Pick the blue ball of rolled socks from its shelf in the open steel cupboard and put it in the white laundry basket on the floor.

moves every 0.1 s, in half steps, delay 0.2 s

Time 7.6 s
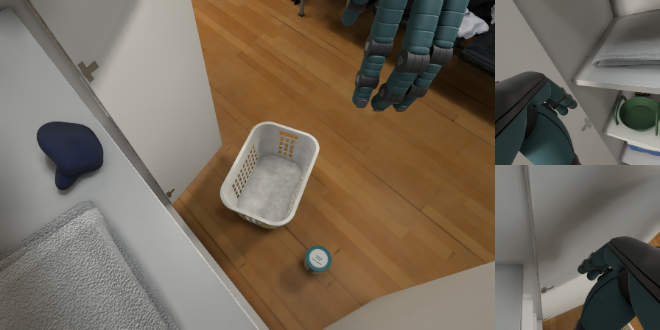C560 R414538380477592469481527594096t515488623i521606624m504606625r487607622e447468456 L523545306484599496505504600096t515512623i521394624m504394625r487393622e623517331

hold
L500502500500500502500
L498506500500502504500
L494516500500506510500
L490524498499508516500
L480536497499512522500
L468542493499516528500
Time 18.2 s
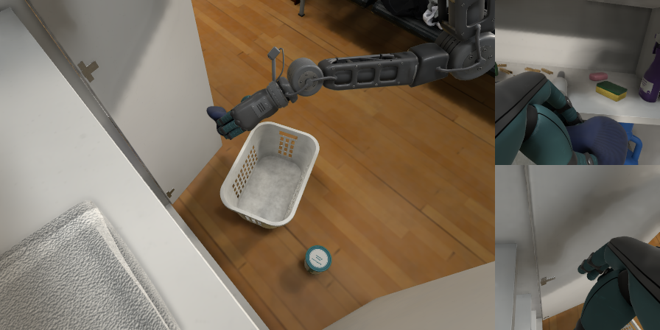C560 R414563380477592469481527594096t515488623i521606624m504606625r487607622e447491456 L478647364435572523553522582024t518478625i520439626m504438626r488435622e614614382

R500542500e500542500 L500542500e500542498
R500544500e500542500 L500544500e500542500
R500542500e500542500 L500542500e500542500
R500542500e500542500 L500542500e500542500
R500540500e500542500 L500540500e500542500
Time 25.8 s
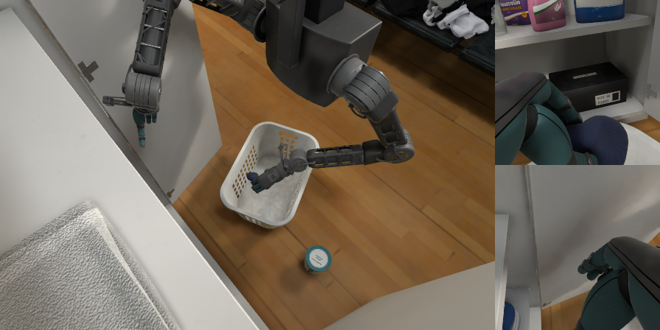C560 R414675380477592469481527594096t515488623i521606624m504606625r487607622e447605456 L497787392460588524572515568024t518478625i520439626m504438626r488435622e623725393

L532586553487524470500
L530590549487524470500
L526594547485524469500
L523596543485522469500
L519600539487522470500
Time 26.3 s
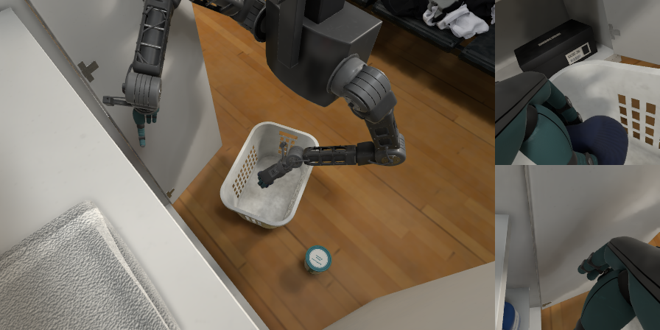C560 R414675380477592469481527594096t515488623i521606624m504606625r487607622e447605456 L508810405490598517587500549024t518478625i520439626m504438626r488435622e617728392

L515604531487524470500e434528506
L511606524487524472500e426528507
L509608518489518478500e423526517
L507610516493512484500
L506608512496506492500
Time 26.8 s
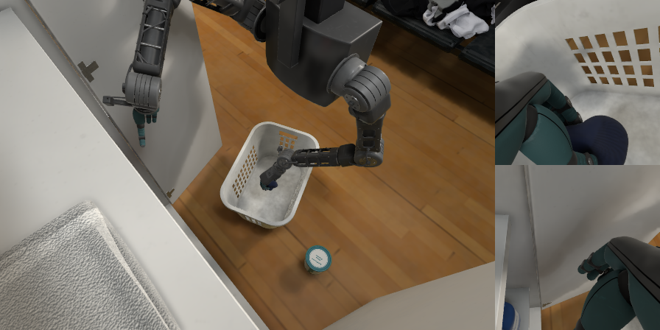C560 R414675380477592469481527594096t515488623i521606624m504606625r487607622e447605456 L513837413518598504593481532024t518478625i520439626m504438626r488435622e602735395

L504602506
L504584500
L502564500500502500500
L502546498
L502530500
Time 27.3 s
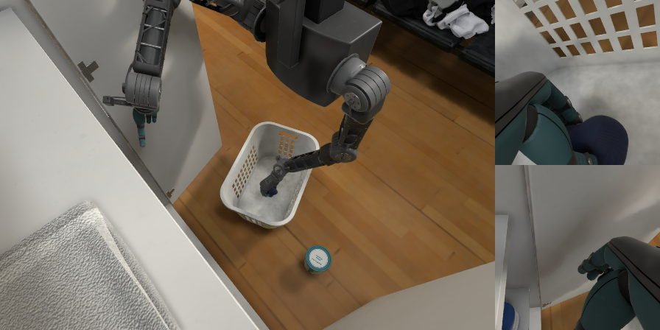C560 R414675380477592469481527594096t515488623i521606624m504606625r487607622e447605456 L514863414524597501593477529024t518478625i520439626m504438626r488435622e581739403

L502518502
L504512502
Le488500494
hold
hold
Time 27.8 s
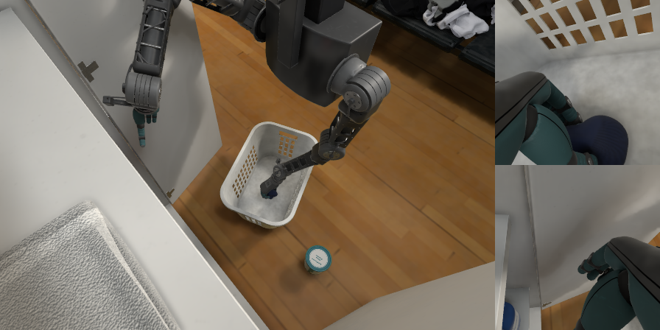C560 R414675380477592469481527594096t515488623i521606624m504606625r487607622e447605456 L515869415523597500593477529024t518478625i520439626m504438626r488435622e570739406

hold
Li500507498r500502499
Lt498491498i501499500m500497500r500496500
Lt498506500i501484501m500484501r500487501
Lt498516499i500475500m500478500r500483500
Lt498515499i500477499m500482499r501486499
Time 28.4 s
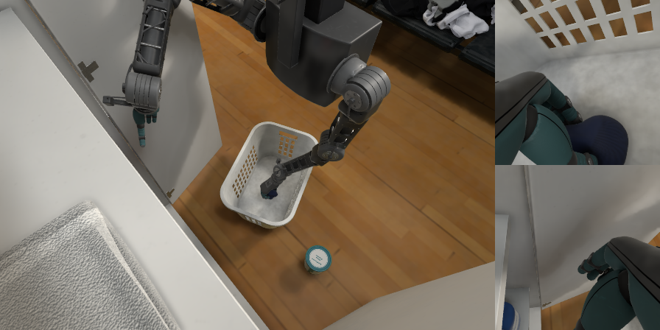C560 R414675380477592469481527594096t515488623i521606624m504606625r487607622e447605456 L515869415524597500593477529028t517479625i521436626m504435626r487431622e570739405

Lt498512499i500483498m500485498r501486498
Lt498507499i500494499m500493499r500489498
Lt499502500i500500499m500498500r500494499
Lt500504500i500497500m500495500r500495500
L500496498t501514499i500488500m500483500r500486501
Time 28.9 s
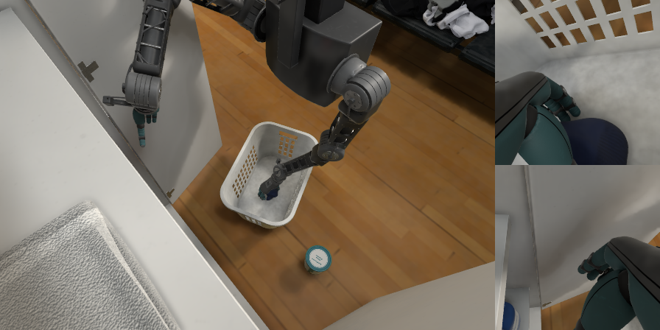C560 R414675380477592469481527594096t515488623i521606624m504606625r487607622e447605456 L515869415524597500593477529073t515498624i521409625m504410625r488408621e570739405

L500492498i500487500r500487501
L500484500
L500474500i500495499
L500454498
L500434498500498500500
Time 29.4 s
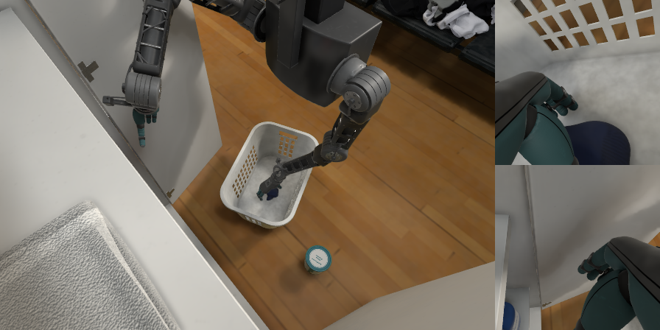C560 R414675380477592469481527594096t515488623i521606624m504606625r487607622e447605456 L514866414524597500593477529096t515512623i521397625m504394625r488394622e573739404

L502412498502494504500
L502396496506490510500
L502386494509486518500
L500382492511482524500e595472475
L500382492513478528500
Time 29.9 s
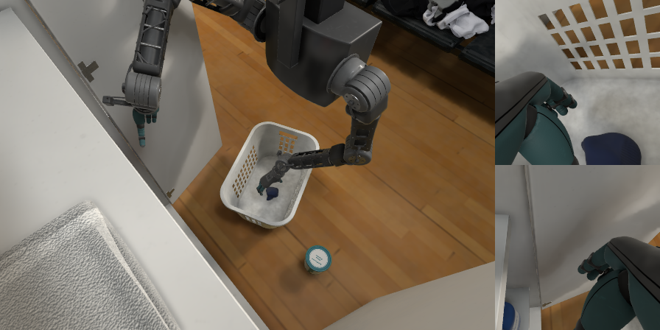C560 R414675380477592469481527594096t515488623i521606624m504606625r487607622e447605456 L514845414519598504593481532096t515512623i521394624m504394625r488393622e593737399

L498382492513478528500
L498384492513478526500
L496390492513478526500
L496404494511482524500e552466506
L496422494509486520500e540472503
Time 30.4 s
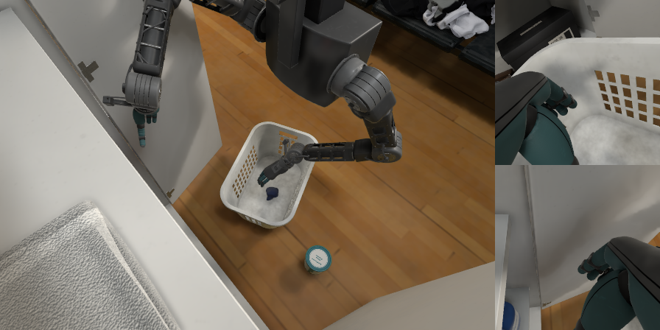C560 R414675380477592469481527594096t515488623i521606624m504606625r487607622e447605456 L513815413494598516588498547096t515512623i521394624m504394625r488393622e616729396

L496446494506490514500e526482505
L498468496504492508500
L498486500
hold
hold
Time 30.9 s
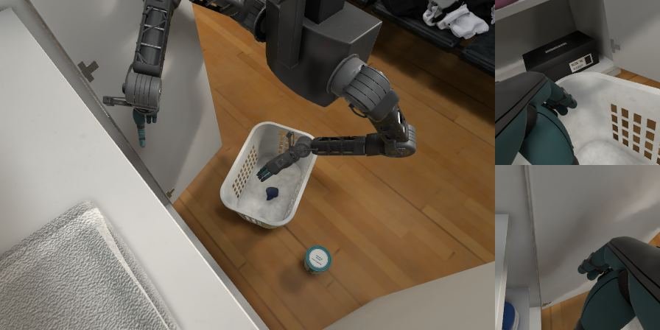C560 R414675380477592469481527594096t515488623i521606624m504606625r487607622e447605456 L512799412479596520582506556096t515512623i521394624m504394625r488393622e625723397

L500500498
hold
hold
hold
hold
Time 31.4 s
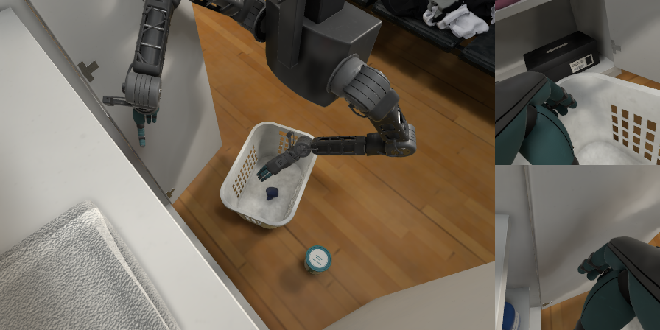C560 R414675380477592469481527594096t515488623i521606624m504606625r487607622e447605456 L512799412479595520582506556096t515512623i521394624m504394625r488393622e626723397

hold
hold
hold
hold
hold
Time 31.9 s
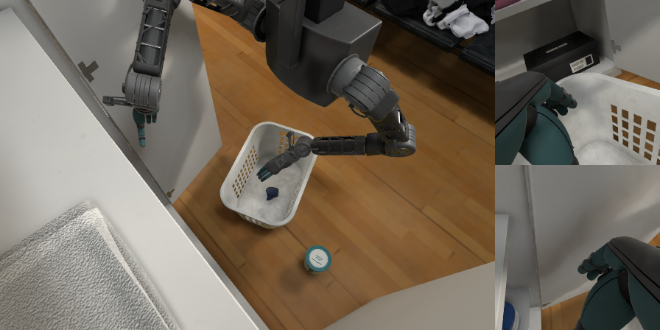C560 R414675380477592469481527594096t515488623i521606624m504606625r487607622e447605456 L512799412479595520582506556096t515512623i521394624m504394625r488393622e626723397

hold
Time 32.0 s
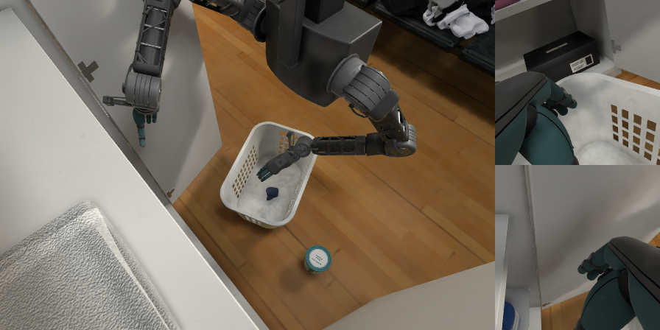C560 R414675380477592469481527594096t515488623i521606624m504606625r487607622e447605456 L512799412479595520582506556096t515512623i521394624m504394625r488393622e626723397

hold
hold
hold
hold
hold
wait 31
done
